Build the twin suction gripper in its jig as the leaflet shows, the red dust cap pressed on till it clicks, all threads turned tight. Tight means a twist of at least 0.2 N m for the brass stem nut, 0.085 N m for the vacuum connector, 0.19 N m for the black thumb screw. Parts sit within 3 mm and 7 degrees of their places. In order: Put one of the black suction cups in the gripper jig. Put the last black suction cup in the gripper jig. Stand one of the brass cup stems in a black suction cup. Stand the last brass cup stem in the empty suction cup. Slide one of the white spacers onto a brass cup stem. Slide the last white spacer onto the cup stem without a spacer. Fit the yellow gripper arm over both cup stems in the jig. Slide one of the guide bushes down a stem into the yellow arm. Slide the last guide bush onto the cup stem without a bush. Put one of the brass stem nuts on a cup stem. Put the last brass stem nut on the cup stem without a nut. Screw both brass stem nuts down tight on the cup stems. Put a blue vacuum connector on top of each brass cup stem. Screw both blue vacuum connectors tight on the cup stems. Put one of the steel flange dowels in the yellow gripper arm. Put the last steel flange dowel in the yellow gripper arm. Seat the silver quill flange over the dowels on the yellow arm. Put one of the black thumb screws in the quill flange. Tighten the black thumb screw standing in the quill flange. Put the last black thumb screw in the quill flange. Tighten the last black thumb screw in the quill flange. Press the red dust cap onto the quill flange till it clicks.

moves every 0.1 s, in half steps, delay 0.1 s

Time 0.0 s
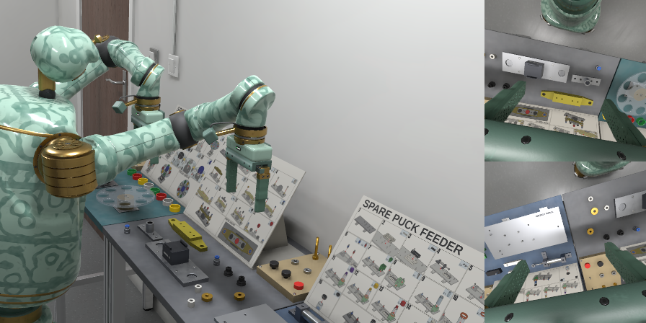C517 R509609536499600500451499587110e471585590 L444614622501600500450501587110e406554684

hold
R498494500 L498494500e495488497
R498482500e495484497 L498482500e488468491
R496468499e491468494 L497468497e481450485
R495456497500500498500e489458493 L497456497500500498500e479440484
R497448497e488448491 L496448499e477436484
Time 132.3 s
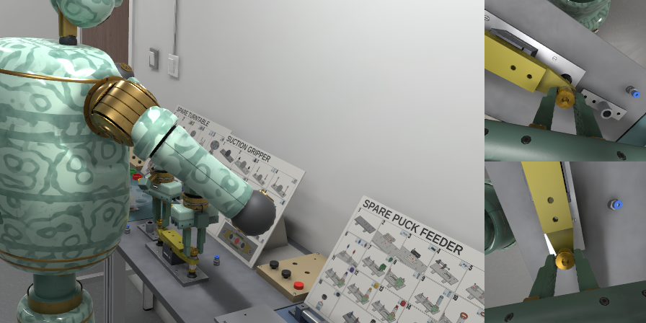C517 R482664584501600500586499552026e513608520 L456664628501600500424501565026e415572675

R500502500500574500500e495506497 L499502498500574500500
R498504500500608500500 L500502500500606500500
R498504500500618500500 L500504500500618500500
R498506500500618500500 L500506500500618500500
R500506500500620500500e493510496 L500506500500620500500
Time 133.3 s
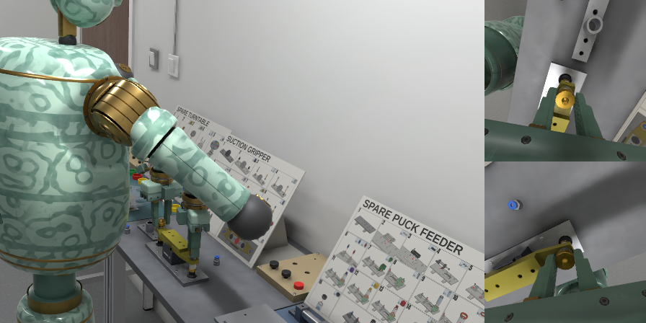C517 R482665584501600500520500402026e511609519 L456664627502600500587499550026e414573675

R498504500500620502500e493510496 L500504500500618500500
R498504500500618502500 L498504500500618500500
R498504500500618500500 L498504500502618500500
R500504500500620500500 L500504500502620500500
R500504500500620502500 L500504502500618500500
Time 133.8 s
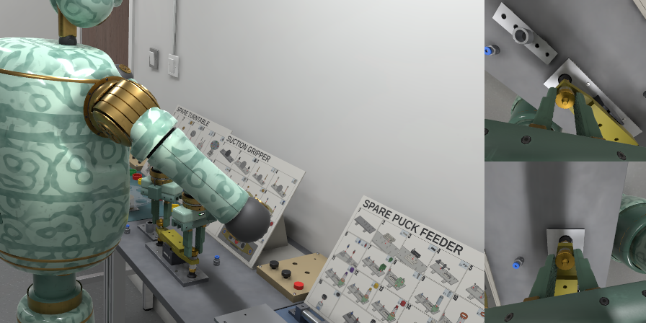C517 R482665584501600501421501438026e511611519 L456664627502600500583499444026e414573675

R500504500500620502500e491510496 L500504502500618500500
R498504500500620502500 L500504500500620500500
R499504498500618500500 L500504500502620500500
R499504498500620500500 L498504500502620500500
R498504500500620502500 L498504501500618500500
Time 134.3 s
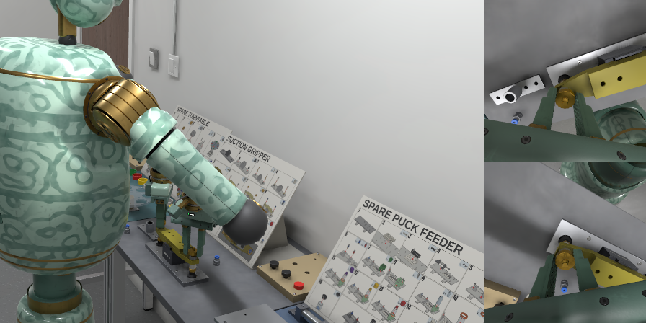C517 R482665584502600500410501543026e509612518 L456665627501600500487500401026e414574675

R500504500500618502500 L500504502500618500500
R498504500500594502500e493508496 L500504502500592500500
R498504500500546502500 L500504500500544500500
R498504500500512500500 L500504500500512500500
hold
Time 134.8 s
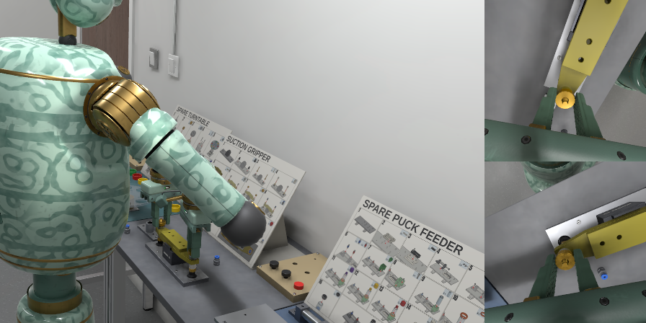C517 R482665584501600500464501593025e509613518 L456665627501600500423501436026e413574675

hold
R500504500500500502510 L498504500500498500510
R500504500500500502509 L498504500500498500508
L500504500
hold
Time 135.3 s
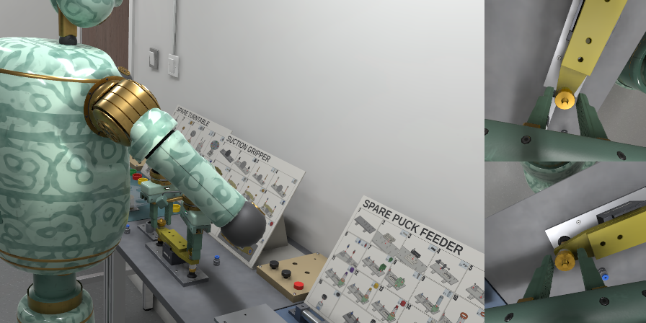C517 R482665584501600500464501593034e508613518 L456665627501600500423501436034e413575675

R499498498500472498500 L500498500500474500500
R499496498500426498500 L500496500500426500500
R500496500500394500500 L500496500500394500500e507490498
R500496500500382500500 L498496500500384500500
R500496500500380500500e502498500 L498496500500380500500
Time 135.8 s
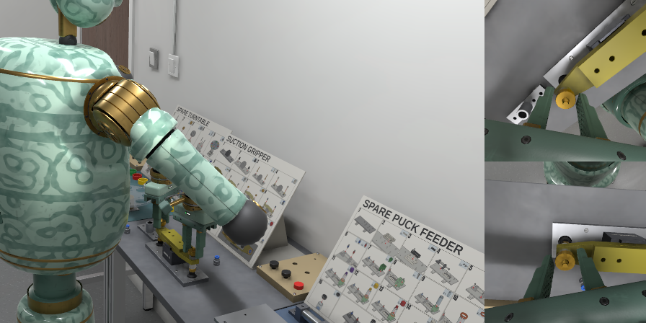C517 R482665584501600500413501549034e510612518 L455665627501600500480500402034e414573675

R500498500500382500500 L500498500500380500500
R498500500500382500500 L500500500500382500500
R500500500500382500500 L500500500500382500500
R500500500500382500500e500500500 L500498500500382500500
R500500498500382498500 L499498498500382500500
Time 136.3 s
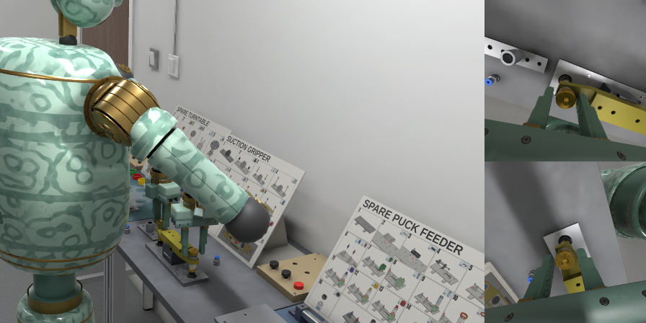C517 R482665584500600500417500444034e510611519 L456664628501600500579499439034e414573675

R499500498500380498500 L499500498500382500500
R498500500500382500500 L500500500500382500500
R500498500500382500500 L500500500500380500500
R500498500500382500500e500500500 L500500500500380500500
R498500500500382500500 L498500500500382500500
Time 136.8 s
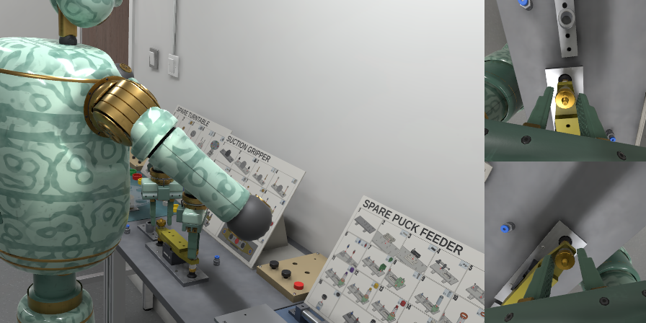C517 R482664584501600500503500400034e511610519 L456664627501600500594499534034e414572675

R498500500500380500500 L498498500500382500500
R500500500500382500500 L500498500500382500500
R500500500500382500500 L500500500500382500500
R500498500502382500500e500500498 L498500500498382500500
R500498500502382500500 L498500500498382500500
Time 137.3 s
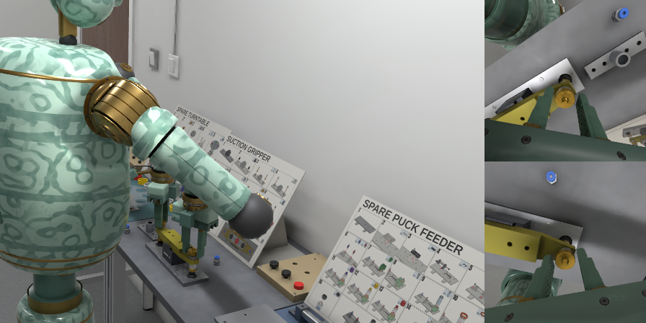C517 R482665584501600500595499469034e512609519 L456664627501600500500500600034e415572674

R500500500500382500500 L500500500500382500500
R500500500500380500500 L500500500500380500500
R498500500500408500466 L500498500500408500466
R498498500500456500500 L498498500500454500500
R500498500500490500500
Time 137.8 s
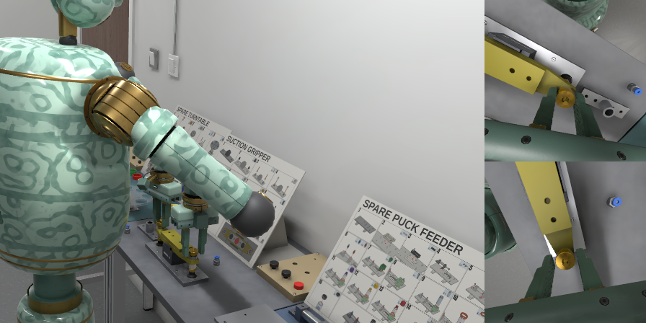C517 R482665584501600499586499550026e513608520 L456664628501600500425500566026e415571674

hold
R500500500502526500500e495506495 L500500500500528500500
R500500500500574500500 L500502500500574500500
R500502498500608500500 L500502500500606500500
R500504500500618500500 L498504500500618500500
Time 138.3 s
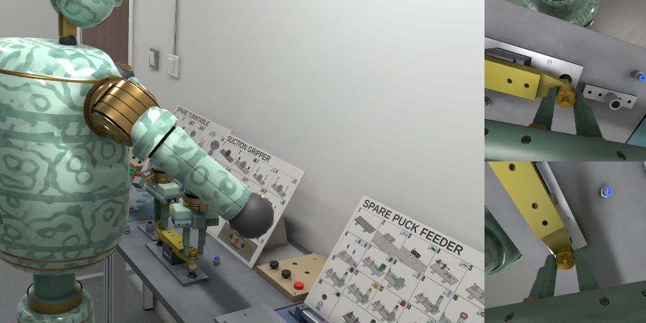C517 R482665584500600500598500518026e512609520 L456665627501600500451500587026e415572674

R498504500500618498500e493510496 L498504500500620500500
R498504500498618500500 L498504500500618500500
R500504500500620500500 L498504500500620500500
R500504498500618500500 L498504500502620500500
R499504498500618500500e493508496 L498504500501618502500
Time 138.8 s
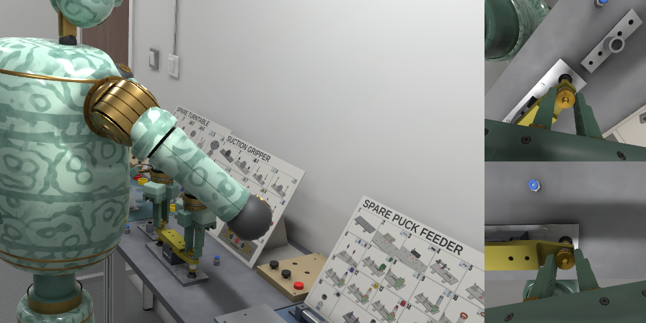C517 R482665584501600500551500414026e511610519 L455665627502600500566499575026e414573675

R499504498500618502500 L500504500501618502500
R498502500498618501500 L500504500500618500500e502498499
R498502500498620501500 L498504500500620500500
R498502500500618500500 L498504500502620500500
R500502498500618500500e493508496 L498504500502620500500
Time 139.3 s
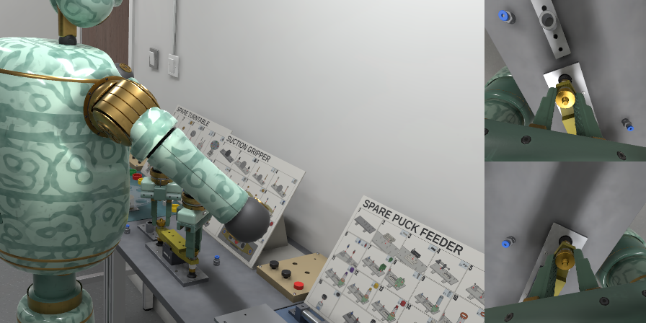C517 R482665584501600500446501416026e510611519 L456665627501600500597499475026e415572674

R500502498500618502500 L500504500500620500500
R498502500500618502500 L500504502500620500500
R498502500500620500500 L500504502500620500500
R498502500500618502500 L500504500502618500500
R500502500500618502500e492508498 L500504500502618500500
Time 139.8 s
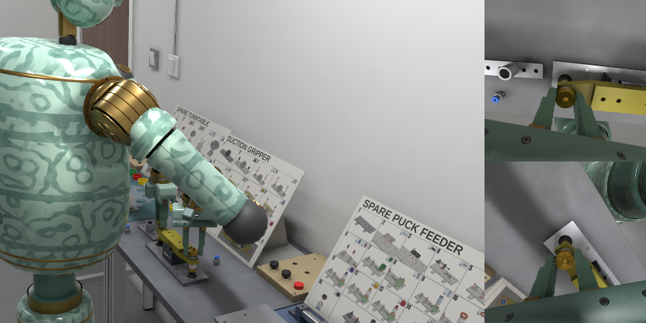C517 R482665584501600500401501511026e509612518 L456665627501600500521500402026e414573675

R500502500500618502500 L500502500500620500500
R498502500500618500500 L500502500500620500500
R498502500500620500500 L500502500500620500500
R498502500501594502500 L498502500500592500500
R498502500501546502500 L498502500500546500500
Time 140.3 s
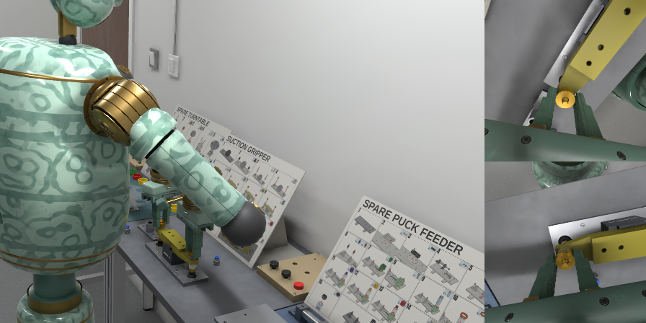C517 R482665584501600500454501589026e509613518 L456665628501600500430501428026e414574675

R500502500500512500500
hold
hold
R500502500500498500510 L499502498500500500510
R500502500500498500508 L499502498500500500508
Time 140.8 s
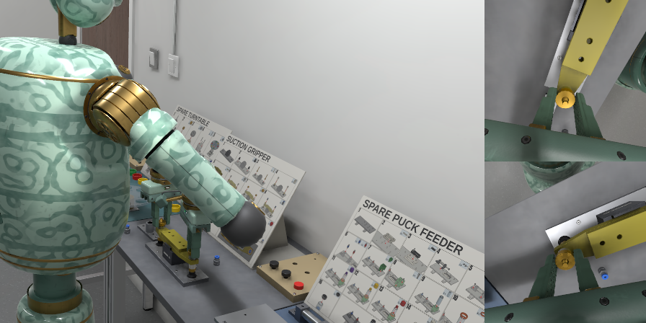C517 R482665584501600500464501593026e509613518 L456665628501600500423501437031e413574675

L500502500
hold
R499498498500474500500e497504497 L498498500500474500500
R499496498500426500500 L498496500500426500500
R500496500500394500500 L500496500500392500500
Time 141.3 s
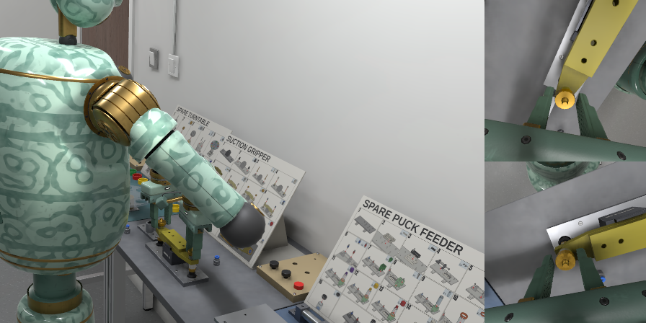C517 R482665584501600500450501587034e508613518 L455665627501600500433501426034e413574675

R500498500500384500500 L500498500500384500500e507490498
R500498500500380500500 L500498500500382500500
R500498500500382500500 L500498498500382500500
R500498500500382498500e500500500 L500498498500380500500
R500500500500382498500 L498500500500380500500
